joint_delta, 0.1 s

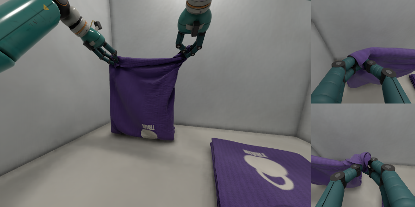R joints 92 39 -47 96 33 -92 154, 640 -75 420, 88 -3 -47, -4 -100 0, 0, tips 0 -3 145, 12 4 147, -12 2 147. L joints 70 37 2 81 -136 81 -91, 703 249 411, 82 -32 -48, -35 -94 2, 0, tips 0 5 146, 12 -4 148, -12 -6 147. Torso joints 481. Base. Head 5 10. Camera 201 8 293, 98 9 -17, 9 -100 0

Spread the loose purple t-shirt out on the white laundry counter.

R502493501465496524483500t500531478i500473483m500476484 L518495490458497477486500t500466476i500527483m500526485 B486502500 E500500
